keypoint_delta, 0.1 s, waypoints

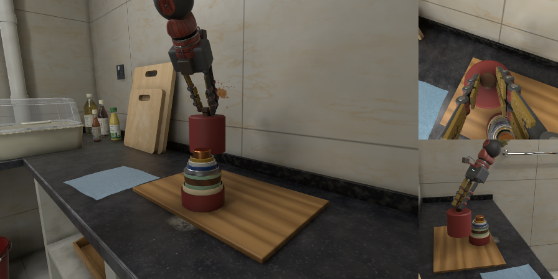R -9 36 693, 22 80 55, 93 -1 -36, 30. Camera 281, 0 19 98, 100 1 0

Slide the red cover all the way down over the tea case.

R508465458507502497492502502
